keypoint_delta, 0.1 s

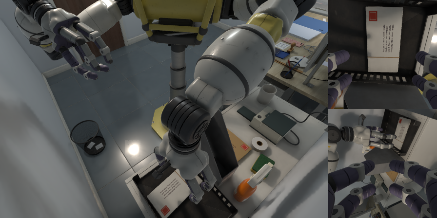R -258 367 531, 68 55 -48, -51 83 23, 30, tips 29 -28 235, 29 28 235, -29 28 235, -29 -28 235. L 32 652 237, 0 100 0, -65 0 76, 142, tips 29 84 235, 29 -83 235, -29 -83 235, -29 83 235. Camera 796, -4 76 65, 100 6 0

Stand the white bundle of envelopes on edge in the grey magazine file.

R500500500497504501502496499t500500500i500500500m500500500r500500500 L500510500497500503503500497t500500500i500500500m500500500r500500500
